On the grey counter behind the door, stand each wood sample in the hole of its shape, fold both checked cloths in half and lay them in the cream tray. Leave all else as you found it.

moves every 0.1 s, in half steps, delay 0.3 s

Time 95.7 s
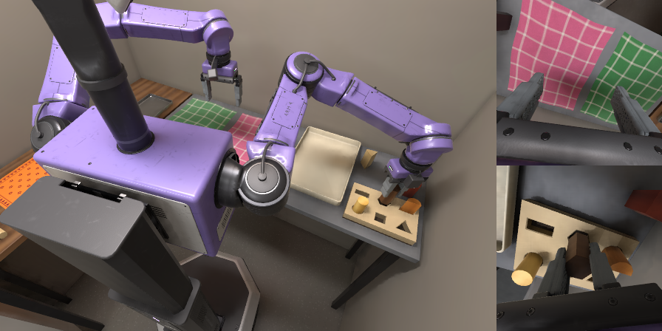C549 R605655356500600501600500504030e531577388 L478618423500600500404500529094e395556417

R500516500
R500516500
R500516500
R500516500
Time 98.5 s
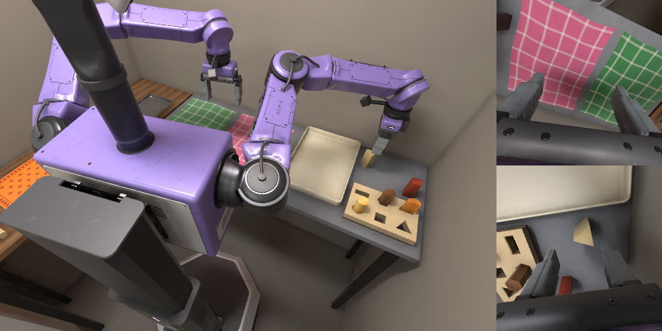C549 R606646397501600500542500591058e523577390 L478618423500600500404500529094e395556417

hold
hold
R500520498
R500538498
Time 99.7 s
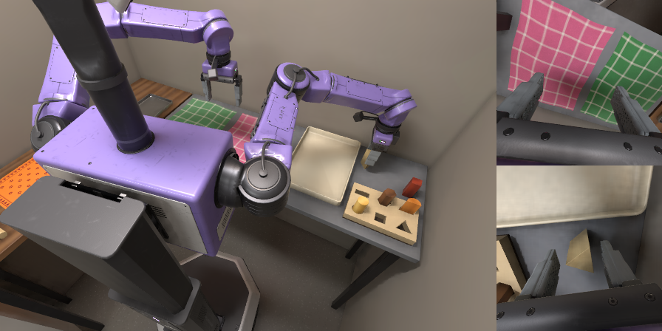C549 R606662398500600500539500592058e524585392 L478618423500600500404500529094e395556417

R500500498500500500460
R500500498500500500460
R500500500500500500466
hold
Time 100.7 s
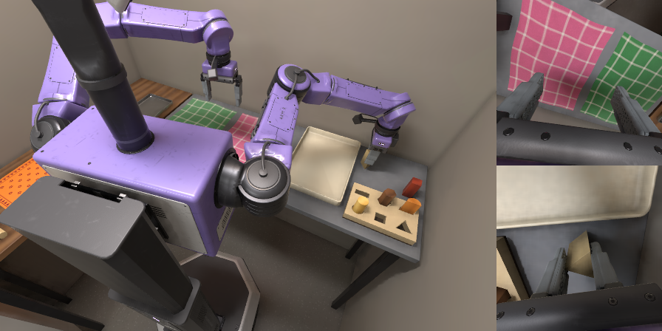C549 R606663398499600500538500592033e525586392 L478618423500600500404500529094e395556417

R503364441500530500500
R507406395500554502500e503442478
R508450359500572502500e514462481
R512486333499586504500e528480484
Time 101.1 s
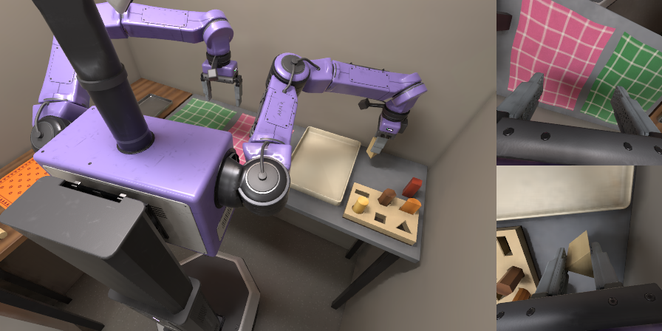C549 R606646398500600501540499592033e523577390 L478618423500600500404500529094e395556417

R512506323500590502500e538488484
R513518321500592502500e553494481
R511526320500592502500e562498477
R510534324500592500500e574504471
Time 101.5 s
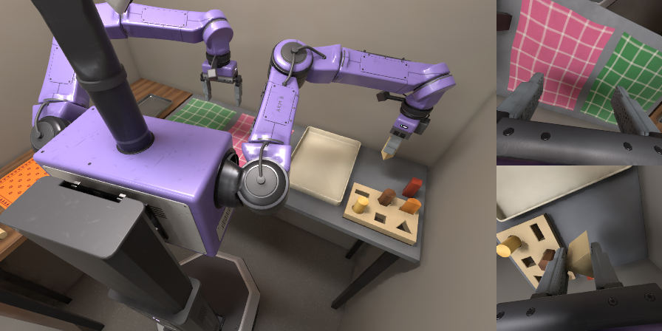C549 R607634380500600501567499575033e524570387 L478618423500600500404500529094e395556417

R510544332500586500500e579512468
R509562367500570500500e571524475
R506578405498548500500e559536482
R503586447498528500500e542542493
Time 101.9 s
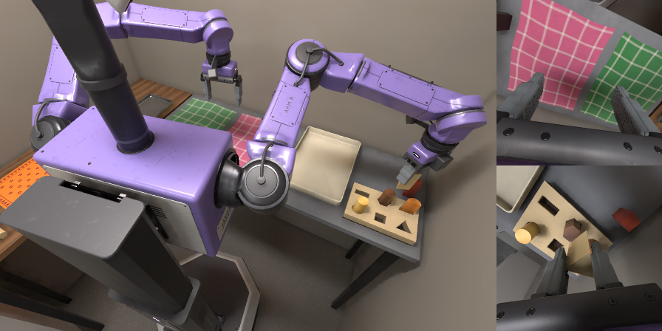C549 R609637352499600502594500535033e533569383 L478618423500600500404500529094e395556417

R501580476
R500556492
hold
hold
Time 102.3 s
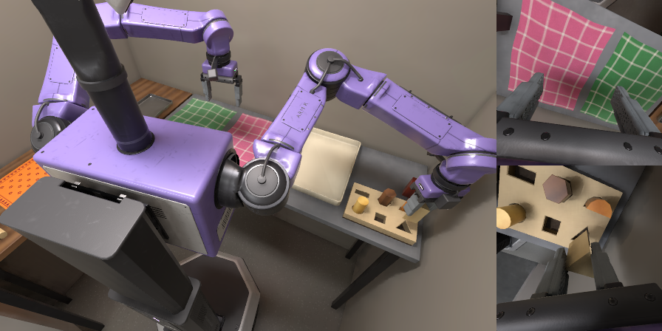C549 R610648335499600502600501504033e543573380 L479618423500600500404500529094e395556417

hold
hold
hold
R500502498
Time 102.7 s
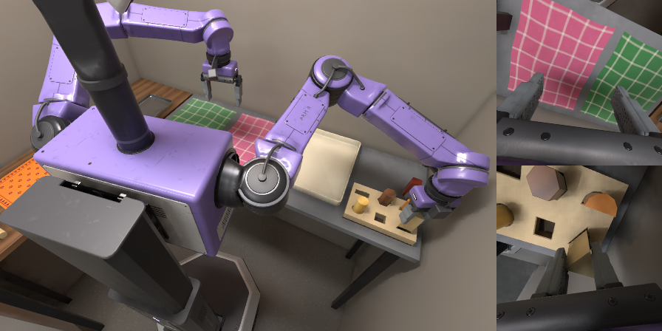C549 R610655334500600502600500502033e545576380 L478618423500600500404500529094e395556417

R500504498500498500500
R501508496
R500512498
R500514498
R500516500
R500516500
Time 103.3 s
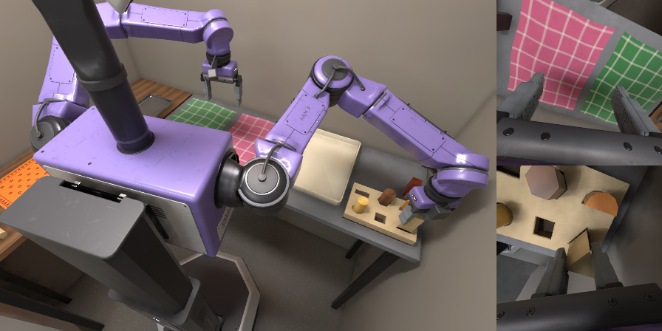C549 R610655334500600502600500502033e545576380 L478618423500600500404500529094e395556417

R500516500
R500516500
R500516500
R500516500
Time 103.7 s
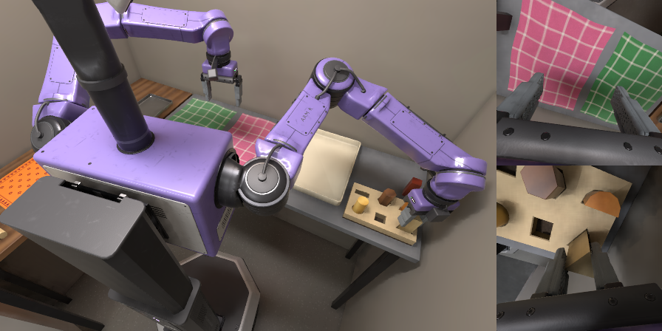C549 R610658333500600502600500503033e546577380 L478618423500600500404500529094e395556417

R500514500500500498512
R500512500e502512502
hold
R498504500
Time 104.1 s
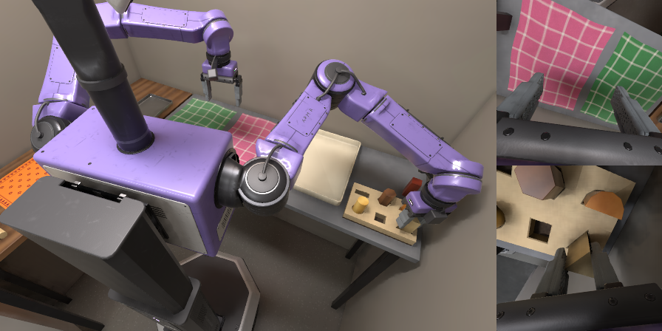C549 R611660333499600502600500503033e547578380 L478618423500600500404500529094e395556417

hold
hold
R500474500
R503446505500496500507
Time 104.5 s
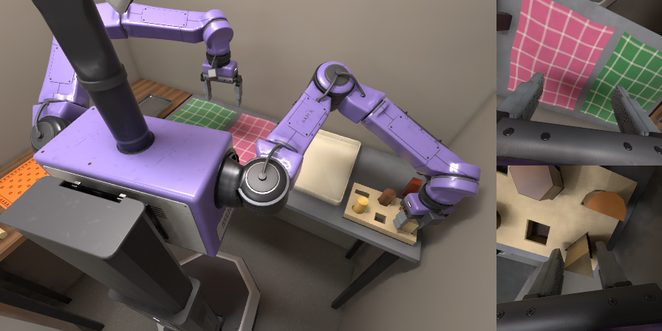C549 R611662333500600502600500503045e547580380 L478618423500600500404500529094e395556417

R512418529500476500500e479466502
R526410559500452500500e474468505
R549426597498422502500e480484506
R567452625498398500500e495498503
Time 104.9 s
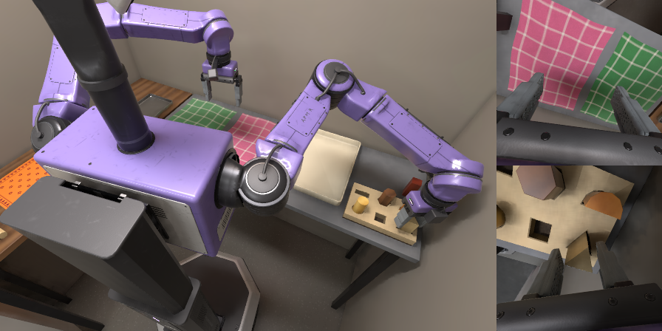C549 R611658334500600502600500504052e546578380 L479618423500600500404500529094e395556417

R580482638496386499500e510516500
R582502639498384500500e521528496
R575514617498400500500
R560516589500422498500
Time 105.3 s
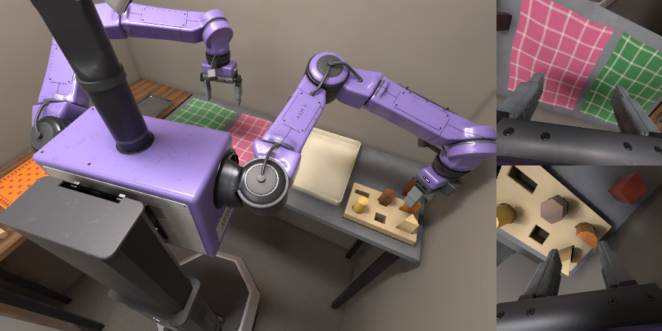C549 R618647348499600501591500542052e543574381 L478618423500600500404500529094e395556417

R539514554500452498500
hold
hold
hold
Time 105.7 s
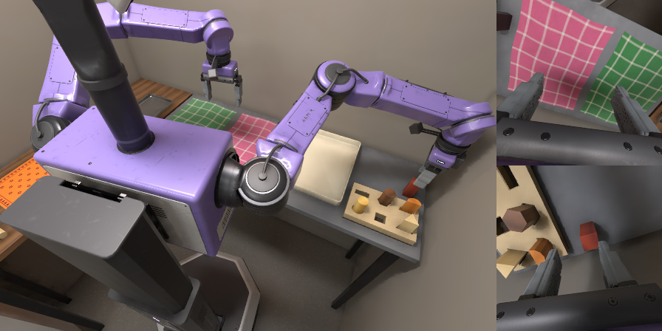C549 R629648365499600499558501581052e547579380 L479618423500600500404500529094e395556417

hold
hold
R502518500
R502538500
R502560500e507534504
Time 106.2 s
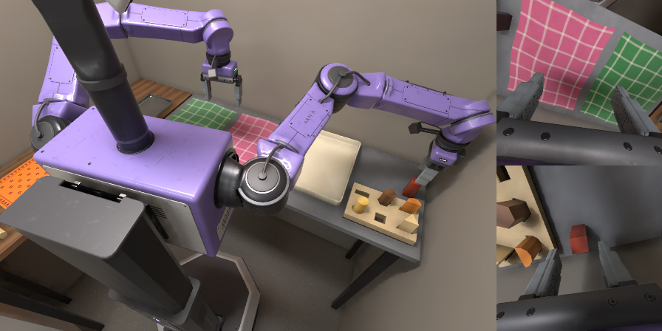C549 R631649367500600499552501585052e549580379 L478618423500600500404500529094e395556417

R502570500502500498500e507542506
R502566500
R500554498
R500534500
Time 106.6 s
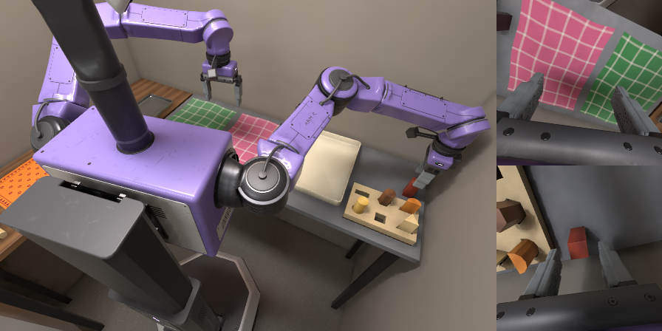C549 R631655368500600499552501585052e549582379 L478618423500600500404500529094e395556417

hold
hold
R500502500500500500460
R498500500500500500460
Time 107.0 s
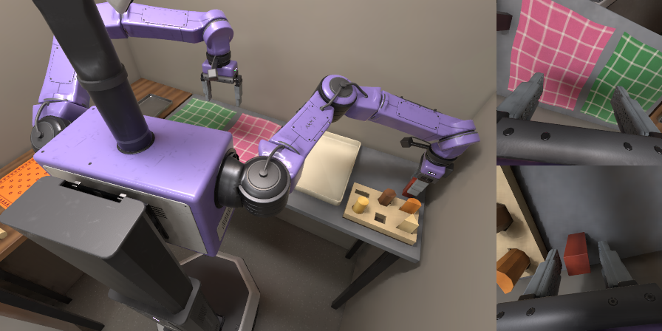C549 R631663367500600500553499585052e550587380 L478618423500600500404500529094e395556417

R498500500500500500460
R498500500500500500490
R500500500500500500490
R500500500500500500490
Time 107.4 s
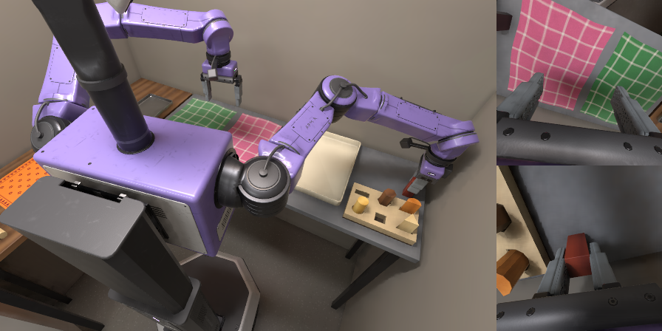C549 R631663367500600500553499585030e550588380 L478618423500600500404500529094e395556417

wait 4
R500476500
R500448500
R500406500e491452496
R497374497e487438493
R486356489e477428493
R469360475e466422495
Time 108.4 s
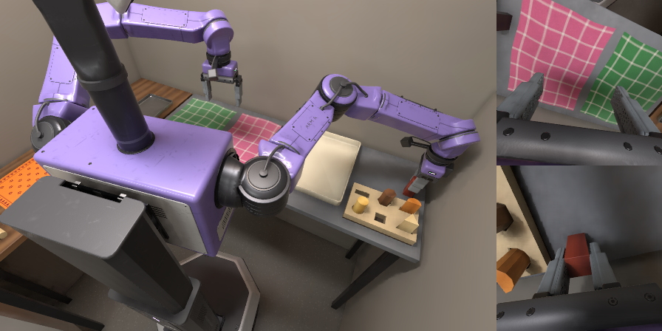C549 R631661368501600501553499585030e550586379 L479618423500600500404500529094e395556417

R437398451500498502500e447434509
R406444426502496502500e432452522
R381488408502494502500e426472531
R370516402502492502500e425488533
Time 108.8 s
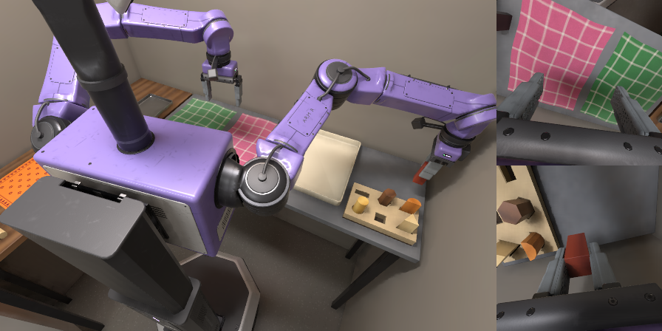C549 R630641367501600501553499585030e547576379 L478618423500600500404500529094e395556417

R372538402502492502500e438502530
R382554411e451514526
R411572431500496502500e475528521
R440584454e492536517
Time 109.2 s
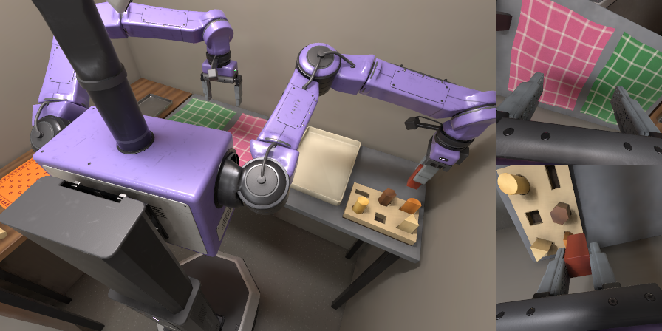C549 R615635355501600502550498586030e536570382 L478618423500600500404500529094e395556417

R469586475500498502500e508540512
R484578488
R493554494
hold
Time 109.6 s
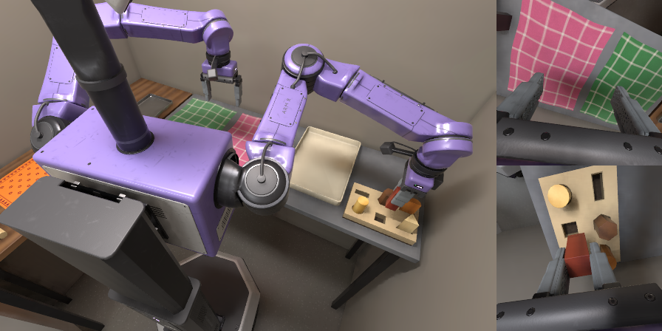C549 R600645343500600503548498588030e530573386 L478618423500600500404500529094e395556417

hold
hold
hold
hold
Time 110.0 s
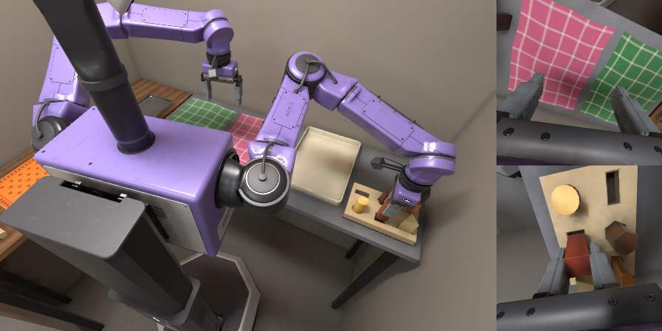C549 R598655342499600503547498588030e532577387 L479618423500600500404500529094e395556417

R502500498
R502504498500498498500
R500506498
R500512500
R500514500
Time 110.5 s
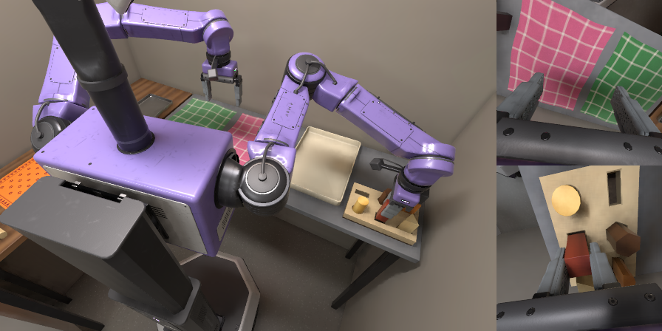C549 R598655342499600503548498588030e532577387 L478618423500600500404500529094e395556417

R500516500
R500516500
R498516500
R498514500
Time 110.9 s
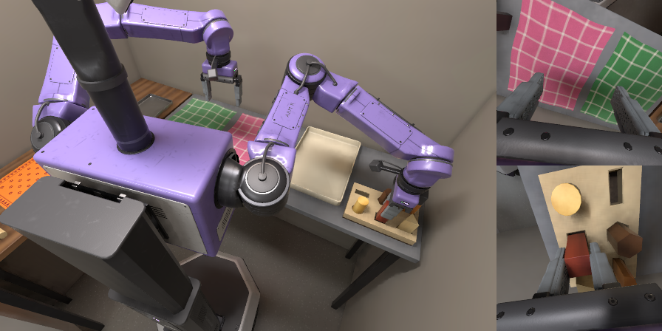C549 R598656341500600503547498588030e532578387 L478618423500600500404500529094e395556417

R498514500
R500514500
R500516500500500500512
R500514500e503514503
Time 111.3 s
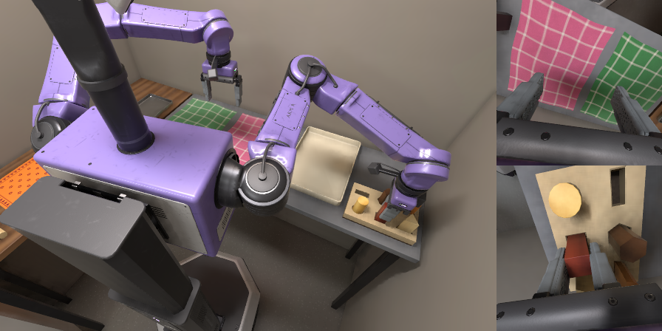C549 R598659341500600503547497588030e533579387 L478618423500600500404500529094e395556417

hold
hold
hold
hold
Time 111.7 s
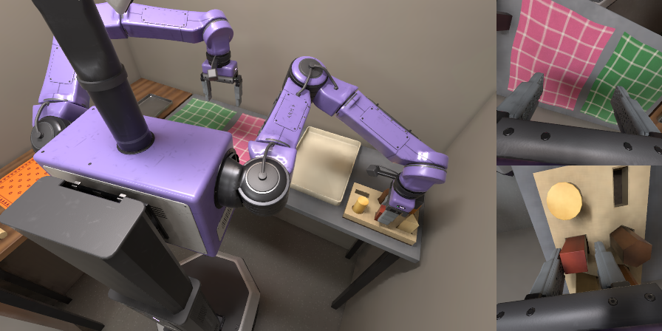C549 R598661341500600503547498588042e534580387 L478618423500600500404500529094e395556417

hold
R500474500
R498446502500498500500
R478412516500488502500e456456503
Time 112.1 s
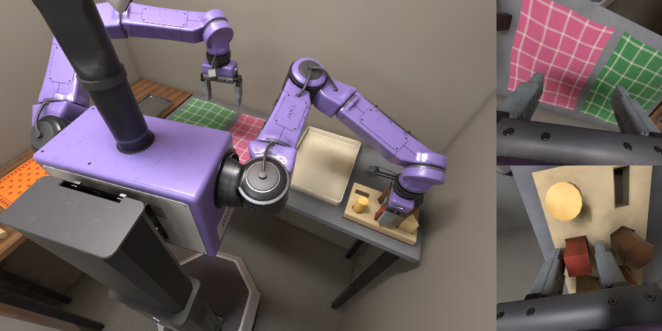C549 R598662341500600503547497588042e534581388 L478618423500600500404500529094e395556417

R453398535502474502500e427450507
R417414564501454506500e390460515
R394444581502440509500
R409472568500450508500e396454500
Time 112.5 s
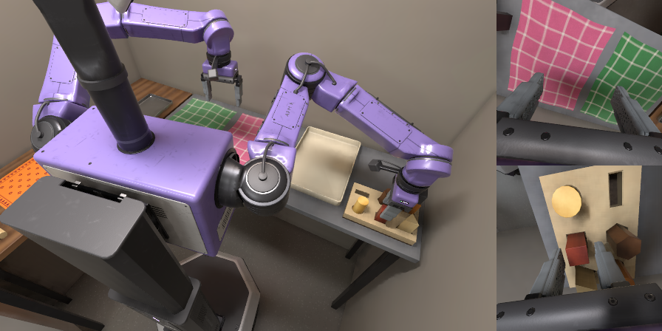C549 R597654342500600503544498590042e532577387 L479618423500600500404500529094e395556417

R442490543501468506500e440430477
Re481408457
Re503398441
Re513398431
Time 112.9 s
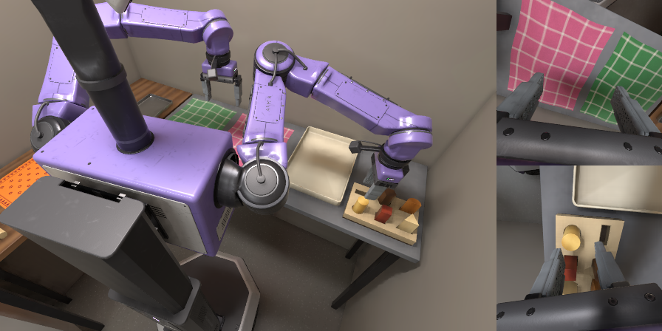C549 R583645353496600503520498598042e514571389 L478618423500600500404500529094e395556417

R500498502500498500500e517400424
Re520406416
R497498503e521412412
R465496527500480502500e491424420
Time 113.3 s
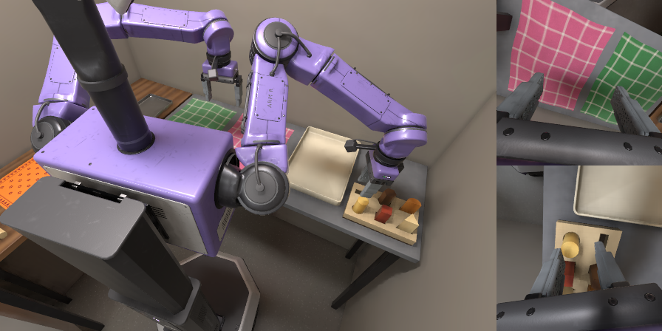C549 R581645354495600503516498599042e513553379 L479618423500600500404500529094e395556417

R424494559499456506500e445446443
R385490587498434508500e411460456
R363492601498422510500e409460447
R354494605497418512500e429458433
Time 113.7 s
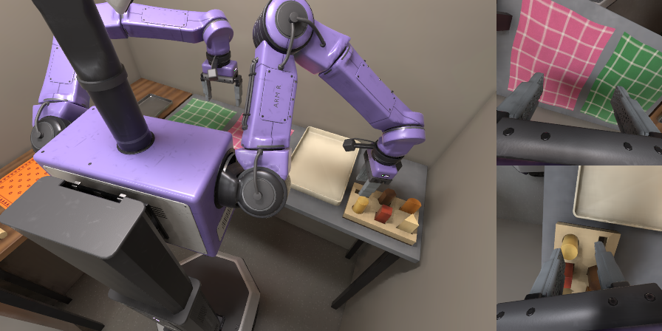C549 R579645356494600503512498599042e515543369 L479618423500600500404500529094e395556417

R354500605495416511500e454460429
R357504604495416511500e478466434
R358508606494416511500e499474451
R358508606494418511500e515484468
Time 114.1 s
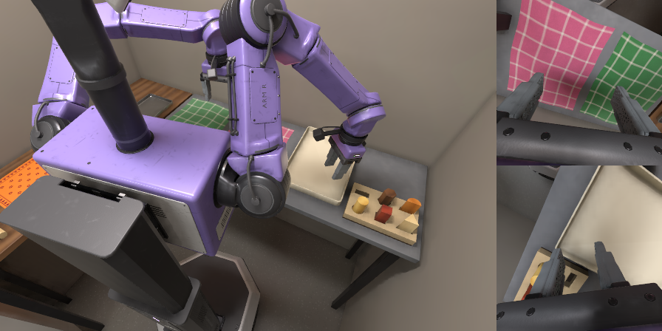C549 R559644371489599498473499596042e503537361 L478618424500600500404500529094e395556417

R363510603494420509500e525492489
R385516586494434509500e534500505
R415524563496452507500e531508519
R449524538497470505500e524510522
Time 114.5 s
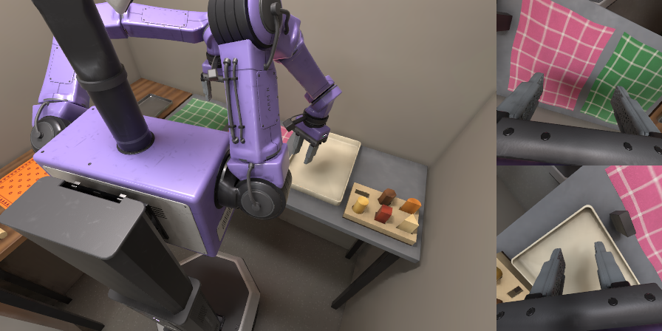C549 R538645387488599488435501576042e500533353 L478618423500600500404500529094e395556417

R473518521
hold
hold
hold
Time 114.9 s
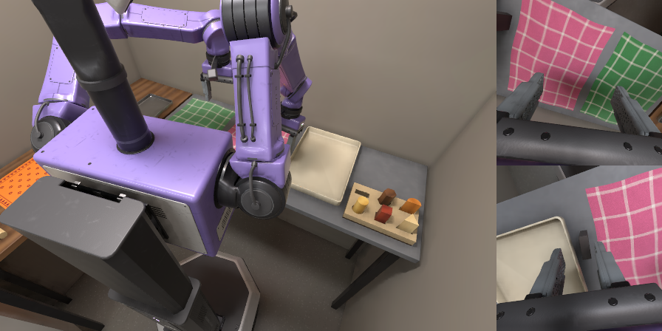C549 R525648396489598483417501556042e503533355 L478618423500600500404500529094e395556417

hold
R498520498502502500500
R498540498502504500500
R498562498502506500500
R498570500500508500500
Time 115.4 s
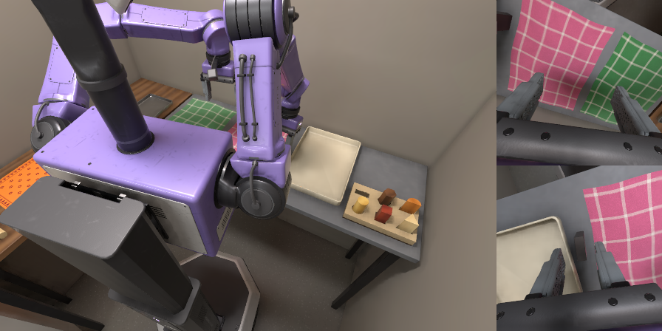C549 R524649397489598482416500555042e504534356 L478618423500600500404500529094e395556417

R498566500
R498554500
R498534498
hold
